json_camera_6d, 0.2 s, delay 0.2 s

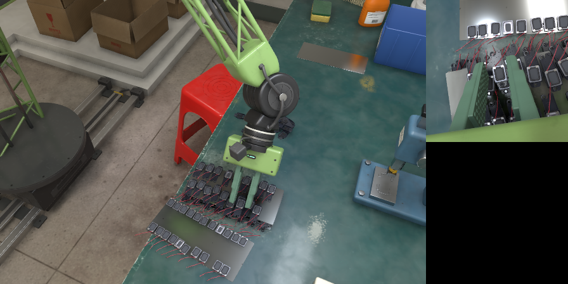R 56 133 762, -23 95 21, -93 -28 23, 24. Base. Camera 695, 0 -65 -76
{"arm": {"position": [0.056, 0.133, 0.762], "rotation": [-0.281, 0.136, -0.950, -0.931, -0.279, 0.235], "gripper": 0.024}, "base": [0.000, 0.000, 0.000]}

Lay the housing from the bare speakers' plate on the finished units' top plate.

{"arm": {"position": [0.056, 0.138, 0.767], "rotation": [-0.280, 0.137, -0.950, -0.931, -0.279, 0.235], "gripper": 0.024}, "base": [0.000, 0.000, 0.000]}
